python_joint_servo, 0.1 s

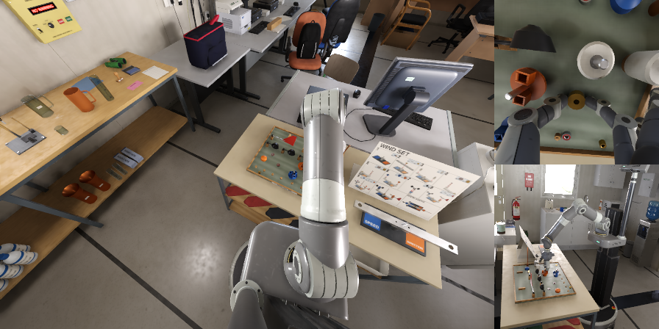R joints -15 59 -31 103 43 39 41, 582 -91 33, 0 0 -100, -19 -98 0, 30, tips 0 -28 176, 30 124 157, 0 25 178, -30 119 162. Torso joints 869. Base. Camera 7 174 924, 52 14 -85, 25 -97 0
arm.servo_j([-0.257, 1.035, -0.540, 1.792, 0.750, 0.685, 0.714])
arm.gripper.move(0.030)
arm.move_thumb(0.000, -0.028, 0.176)
arm.move_index(0.030, 0.124, 0.157)
arm.move_middle(0.000, 0.025, 0.178)
arm.move_ring(-0.030, 0.119, 0.162)
torso.move(0.869)
base.move(0.000, 0.000, 0.000)

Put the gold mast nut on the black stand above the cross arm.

arm.servo_j([-0.263, 1.028, -0.545, 1.796, 0.744, 0.689, 0.719])
arm.gripper.move(0.012)
arm.move_thumb(0.000, -0.015, 0.172)
arm.move_index(0.030, 0.117, 0.163)
arm.move_middle(0.000, 0.006, 0.171)
arm.move_ring(-0.030, 0.117, 0.164)
